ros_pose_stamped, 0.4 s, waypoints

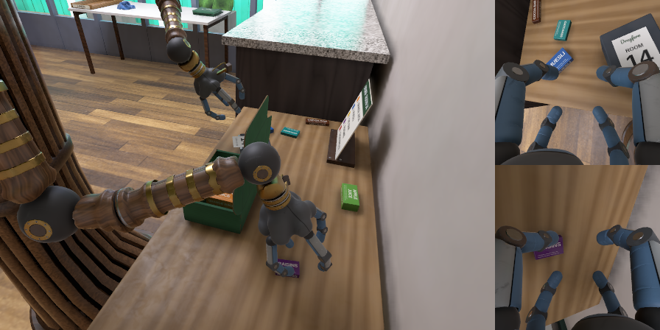R 714 -312 880, 43 -8 -90, 51 -80 31, 89, tips 0 -54 179, 54 0 179, 0 54 179, -54 0 179. L 538 322 959, 63 12 -77, 38 -91 17, 89, tips 0 54 179, 54 0 179, 0 -55 179, -54 0 179. Base. Camera 538 -733 1465, 6 80 -60, 100 -4 3
right_pose: {position: {x: 0.7138, y: -0.3116, z: 0.8802}, orientation: {x: 0.928, y: 0.297, z: 0.200, w: 0.105}}
right_gripper: {position: 0.0887}
right_thumb: {thumb_x: 0.0000, thumb_y: -0.0541, thumb_z: 0.1788}
right_index: {index_x: 0.0541, index_y: 0.0002, index_z: 0.1787}
right_middle: {middle_x: 0.0001, middle_y: 0.0541, middle_z: 0.1791}
right_ring: {ring_x: -0.0540, ring_y: 0.0000, ring_z: 0.1789}
left_pose: {position: {x: 0.5377, y: 0.3216, z: 0.9591}, orientation: {x: 0.916, y: 0.215, z: 0.340, w: 0.014}}
left_gripper: {position: 0.0892}
left_thumb: {thumb_x: 0.0000, thumb_y: 0.0543, thumb_z: 0.1791}
left_index: {index_x: 0.0537, index_y: 0.0000, index_z: 0.1788}
left_middle: {middle_x: -0.0002, middle_y: -0.0545, middle_z: 0.1789}
left_ring: {ring_x: -0.0544, ring_y: -0.0002, ring_z: 0.1788}
base: {forward: 0.0000, left: 0.0000, turn_left: 0.000}

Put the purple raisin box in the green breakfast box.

right_pose: {position: {x: 0.7138, y: -0.3116, z: 0.8552}, orientation: {x: 0.926, y: 0.303, z: 0.200, w: 0.107}}
right_gripper: {position: 0.0822}
right_thumb: {thumb_x: 0.0000, thumb_y: -0.0521, thumb_z: 0.1788}
right_index: {index_x: 0.0521, index_y: 0.0002, index_z: 0.1787}
right_middle: {middle_x: 0.0001, middle_y: 0.0510, middle_z: 0.1791}
right_ring: {ring_x: -0.0520, ring_y: 0.0000, ring_z: 0.1789}
left_thumb: {thumb_x: 0.0000, thumb_y: 0.0543, thumb_z: 0.1793}
left_index: {index_x: 0.0536, index_y: 0.0000, index_z: 0.1786}
left_middle: {middle_x: -0.0003, middle_y: -0.0550, middle_z: 0.1789}
left_ring: {ring_x: -0.0541, ring_y: -0.0001, ring_z: 0.1788}
base: {forward: 0.0000, left: 0.0004, turn_left: 0.000}
